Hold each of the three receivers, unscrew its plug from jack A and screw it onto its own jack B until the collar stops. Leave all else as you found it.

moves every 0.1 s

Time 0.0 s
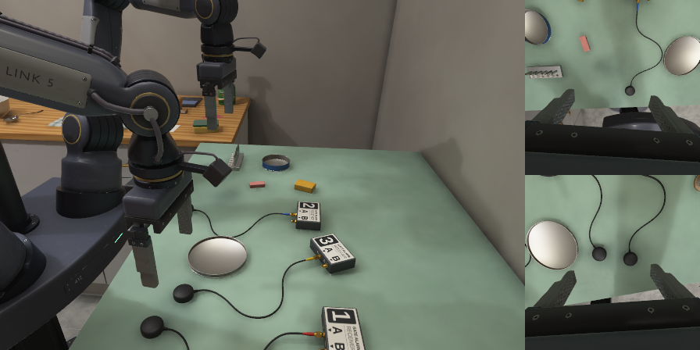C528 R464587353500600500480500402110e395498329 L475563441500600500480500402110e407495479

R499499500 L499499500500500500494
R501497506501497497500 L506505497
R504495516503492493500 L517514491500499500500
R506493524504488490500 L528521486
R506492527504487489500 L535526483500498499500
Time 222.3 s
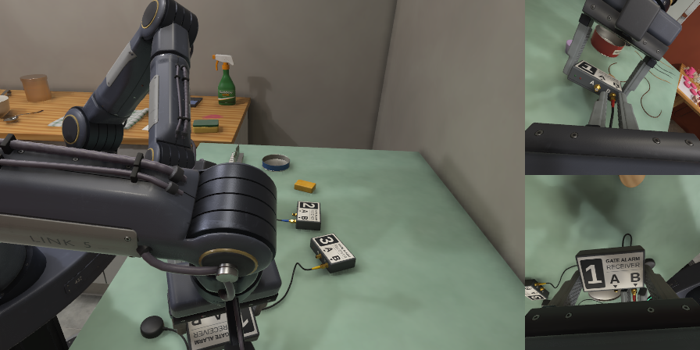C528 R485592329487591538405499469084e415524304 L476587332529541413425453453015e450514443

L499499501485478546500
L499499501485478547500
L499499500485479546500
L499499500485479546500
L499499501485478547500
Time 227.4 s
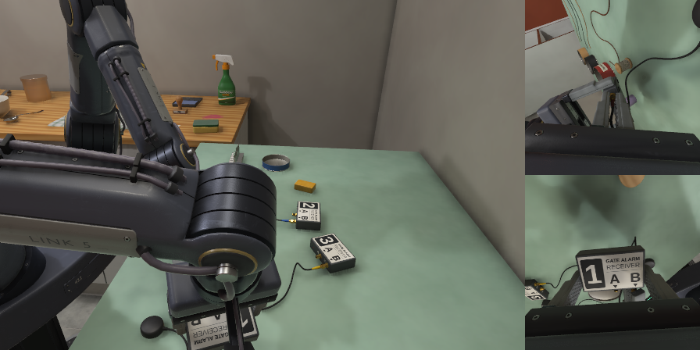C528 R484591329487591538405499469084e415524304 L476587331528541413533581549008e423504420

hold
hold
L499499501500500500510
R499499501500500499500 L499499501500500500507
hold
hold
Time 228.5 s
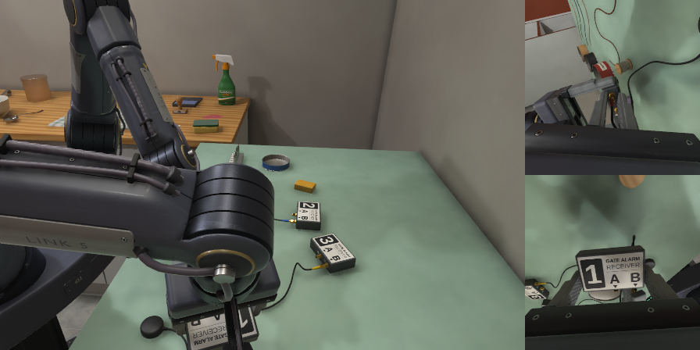C528 R484592329487591538405500469084e415524304 L476587331528541413516587547015e426504422

L499498501485478547500
L499499501485478546500
L499500501485478546500
L498499501485478547500
L499499502485478547500
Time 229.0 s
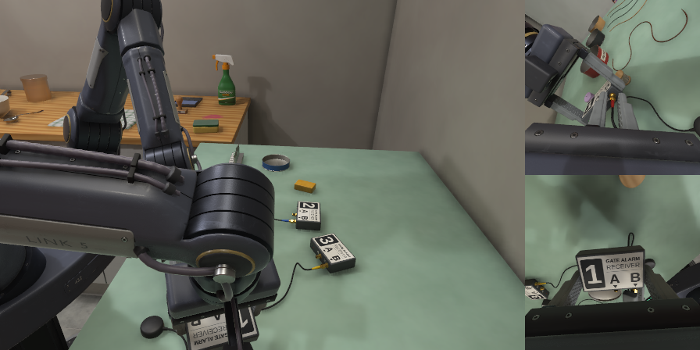C528 R484592329487591538405500469084e415524304 L476587331529541414429569509015e437507432

L499499502485478547500
L499499501485478547500
L499499501485478548500
L499499501485478547500
L499500501485478547500
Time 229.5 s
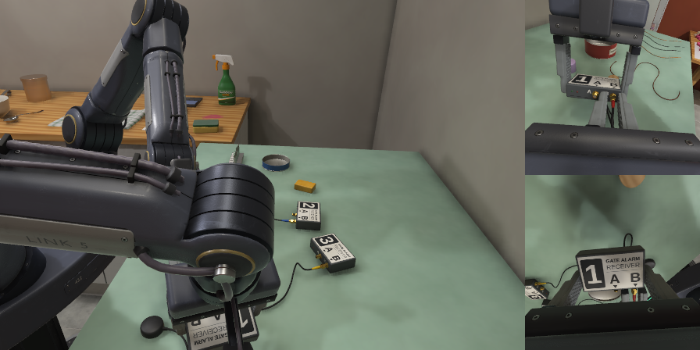C528 R485592329487591538405500469084e415524304 L476587332529541414408487463015e447512441

L498499501485478546500
L499499501485478547500
L499499501485479546500
L499499501485478547500
L499499501485478546500
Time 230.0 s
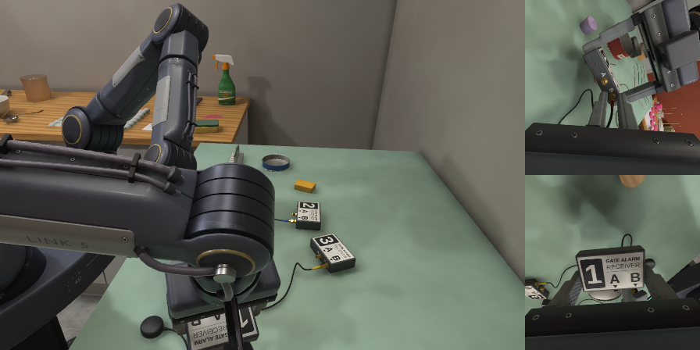C528 R485592329487591538405500469084e415524304 L476587331528541414474416452015e455518447

L499499501485479545500
L500499501485478547500
L499499501485478547500
L499499501485478547500
L499500501485478547500
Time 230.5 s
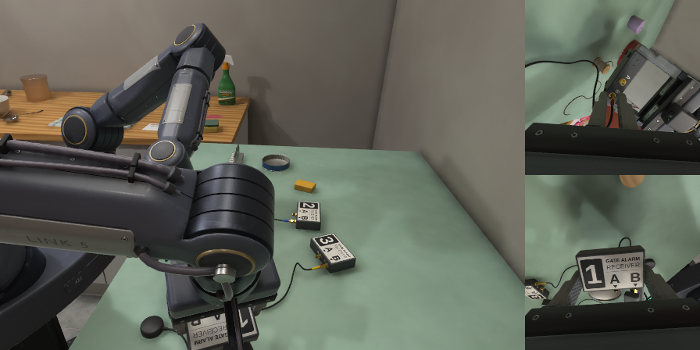C528 R484592329487591538405500469084e415524304 L476587331528541413564425485015e463528452

L499499501485478546500
L499499501485478546500
L499499501485478545500
L500499501489483535500
L499499501494492518500
